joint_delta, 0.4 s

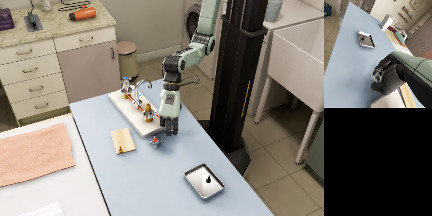R joints -36 15 94 10 -73 -16, 529 388 54, 0 0 -100, 62 79 0, 20, tips 19 32 149, 31 71 150, 8 73 150, -13 50 70. Torso joints 798. Base. Camera 1003 1190 957, -36 -67 -65, -88 47 0

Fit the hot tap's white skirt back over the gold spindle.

R527507614446387590485t502517496i498491497m500495498r500502498 B500500500
